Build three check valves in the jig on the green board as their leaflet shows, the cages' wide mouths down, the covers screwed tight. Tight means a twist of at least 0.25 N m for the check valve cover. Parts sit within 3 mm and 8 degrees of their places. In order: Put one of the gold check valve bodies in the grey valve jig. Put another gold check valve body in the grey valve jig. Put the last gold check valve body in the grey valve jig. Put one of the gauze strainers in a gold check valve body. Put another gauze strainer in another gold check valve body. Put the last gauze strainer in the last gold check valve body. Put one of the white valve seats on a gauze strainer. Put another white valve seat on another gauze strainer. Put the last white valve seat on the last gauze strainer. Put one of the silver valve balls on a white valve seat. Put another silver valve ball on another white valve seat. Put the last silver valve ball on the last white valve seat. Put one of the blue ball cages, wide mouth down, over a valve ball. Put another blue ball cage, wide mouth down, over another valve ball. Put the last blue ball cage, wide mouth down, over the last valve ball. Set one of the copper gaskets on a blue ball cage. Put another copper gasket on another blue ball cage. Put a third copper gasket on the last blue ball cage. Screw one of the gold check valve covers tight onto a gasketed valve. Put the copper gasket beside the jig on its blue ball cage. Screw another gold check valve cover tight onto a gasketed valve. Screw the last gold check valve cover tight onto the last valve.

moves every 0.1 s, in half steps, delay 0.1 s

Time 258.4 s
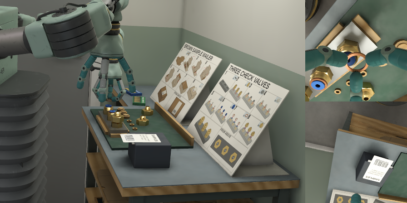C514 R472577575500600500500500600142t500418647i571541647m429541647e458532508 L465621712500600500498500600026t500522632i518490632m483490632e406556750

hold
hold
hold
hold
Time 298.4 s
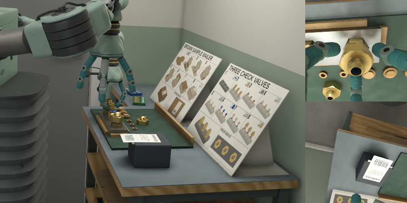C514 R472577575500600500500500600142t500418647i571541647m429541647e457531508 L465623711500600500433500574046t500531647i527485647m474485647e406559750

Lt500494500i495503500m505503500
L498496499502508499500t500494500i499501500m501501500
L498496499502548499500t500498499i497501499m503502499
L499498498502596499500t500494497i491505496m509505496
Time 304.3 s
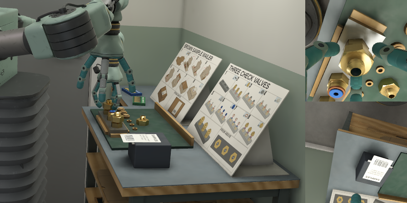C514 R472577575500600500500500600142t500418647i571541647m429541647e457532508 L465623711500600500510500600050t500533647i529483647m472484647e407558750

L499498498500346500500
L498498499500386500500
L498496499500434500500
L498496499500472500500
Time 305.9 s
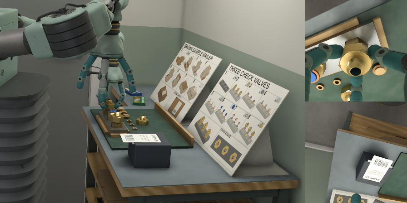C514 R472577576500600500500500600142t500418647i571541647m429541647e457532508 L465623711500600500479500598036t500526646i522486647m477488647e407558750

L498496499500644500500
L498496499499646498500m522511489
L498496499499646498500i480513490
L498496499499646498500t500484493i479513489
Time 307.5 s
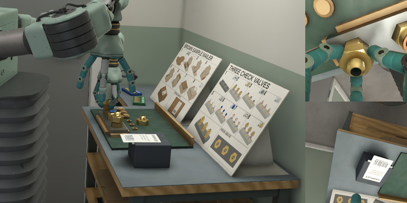C514 R472577575500600500500500600142t500418647i571541647m429541647e457532508 L465624711500600500525500403035t500525646i522487646m478488646e407554750

Re501500502 L498496499500640500500e506488498
L498496499500614500500
L499496498500582500500
L499496498500558500500
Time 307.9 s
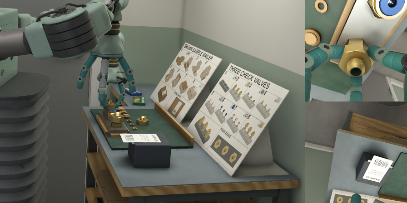C514 R472577576500600500500500600142t500418647i571541647m429541647e457532508 L465624711500600500460500408035t500525646i522487646m478488646e407553750

L499496498500544500500
L498496499500540500500
L498496499500540500500
L498496499500540500500
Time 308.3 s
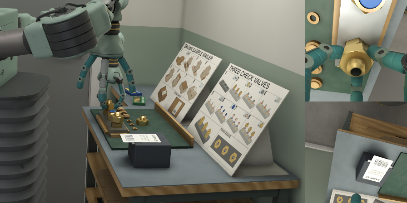C514 R472577576500600500500500600142t500418647i571541647m429541647e457532508 L465624711500600500440500420035t500525646i522486646m477488646e407552750

L498496499500540500500
L498496499500538500500
L498496499500540500500i476518485m529512484
L498496499500540500500
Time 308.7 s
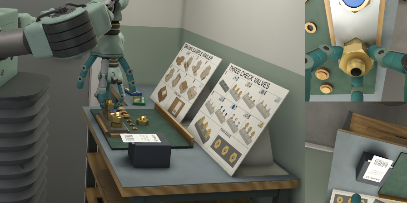C514 R472577575500600500500500600142t500418647i571541647m429541647e457532508 L465624711500600500425500434035t500525646i521486646m477489646e407552750

L498496499500540500500
L498496499500532500500
L498496499500524500500
L498496501500518500500i478520485m531510484
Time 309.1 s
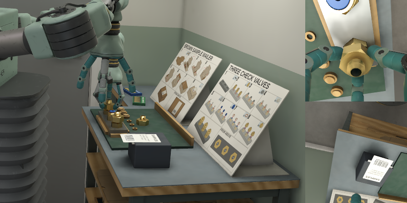C514 R472577575500600500500500600142t500418647i571541647m429541647e457532508 L465624711500600500415500448035t500526646i520485646m476490646e407552750

L498496501500516500500
L498496501502516499500
L498496501502516499500i479522486m532508484
L498496499502516499500
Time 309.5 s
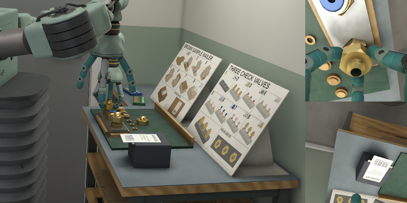C514 R472577575500600500500500600142t500418647i571541647m429541647e457532508 L465624711500600500411500454035t500526646i520485646m476490646e408552750

L498498499500500500500
hold
Li480523485m533507483
hold
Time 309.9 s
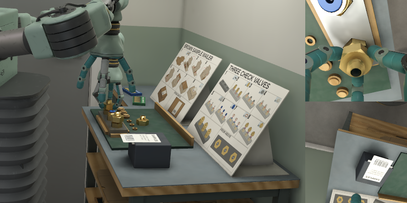C514 R472577575500600500500500600142t500418647i571541647m429541647e457532508 L465624711500600500412500453035t500526646i521485646m477489646e408552750

hold
Lt499480491i478521486m531509484
Lt500490496i489510495m515505494
Lt500501500i500500501m500500501
Lt500502500i501499500m499499500
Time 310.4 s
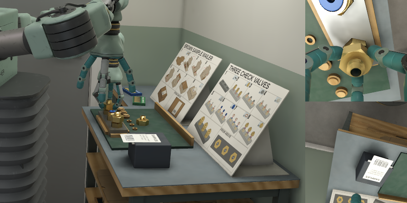C514 R472577575500600500500500600142t500418647i571541647m429541647e457532508 L465624711500600500412500453037t500527646i521484647m475489647e408552750

L498494499t500502500i503499500m498498500
L498482499t500503499i503499499m498498499
L499464498500500500500t500506500i506499500m495495500
L499446498500494500500m496496500
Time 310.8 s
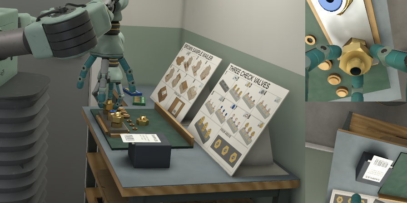C514 R472577576500600500500500600142t500418647i571541647m429541647e457532508 L465622711500600500411500454045t500531646i525483646m473486647e407552750

L501438498500484500500t500503501i504500500m498497500
L507448496500456500500
L513464494500428500500
L521478492500400500500
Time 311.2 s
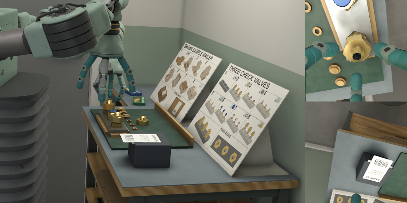C514 R472577575500600500500500600142t500418647i571541647m429541647e457532508 L466614711500600500421500439051t500534647i529483647m471484647e408550750

L524486491500384500500
L526490490502376499500
L526492490502372499500
L524494491500370500500
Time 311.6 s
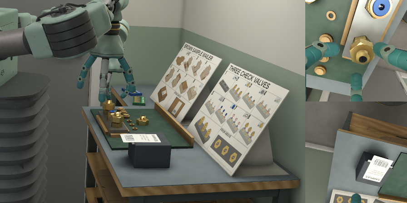C514 R472577575500600500500500600142t500418647i571541647m429541647e457532508 L470613710500600500472500404052t500534647i529483647m471484647e412550749

L524496491500370500500e532502487
L524496491500370500500e532500487
L526496490500370500500
L526496490501370498500
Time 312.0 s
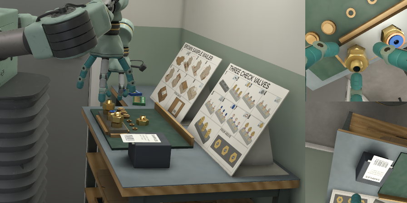C514 R472577576500600500500500600142t500418647i571541647m429541647e457532508 L474612709499600500541500409052t500534647i529483647m471484647e416551747

L526498490501370498500
L527500492502370499500
L527500492500370500500
L526500490500370500500
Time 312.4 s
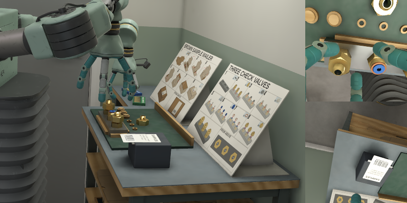C514 R472577575500600500500500600142t500418647i571541647m429541647e457532508 L479613708500600500590500456052t500534647i529483647m471484647e419552745

L524500491500370500500
L526502490500370500500
L527502492500370500500
L526502490500370500500
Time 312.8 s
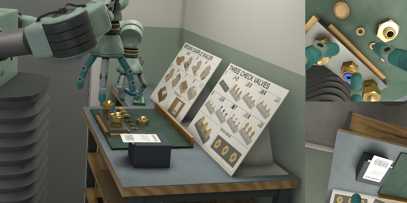C514 R472577575500600500500500600142t500418647i571541647m429541647e457532508 L483613707499600500597501524052t500534647i529483647m471484647e423555744

L526502490502370499500
L524502491502370499500
L524504491502370499500
L524506491499370498500
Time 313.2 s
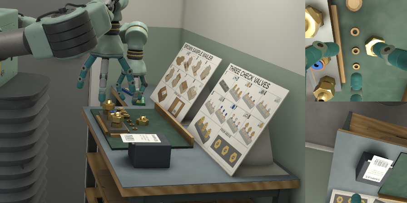C514 R472577575500600500500500600142t500418647i571541647m429541647e457532508 L488614705500600500559500581052t500534647i529483647m471484647e427558741

L526506490499370498500
L526508490499370498500
L527508492500370500500
L526510490500370500500
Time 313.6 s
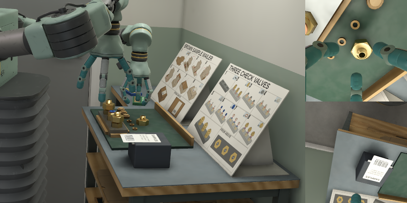C514 R472577575500600500500500600142t500418647i571541647m429541647e457532508 L492616704500600500493500600052t500534647i529483647m471484647e430562739

L526512490500370500500
L524516491500376500500
L521520492500386500500
L515526496500414500500
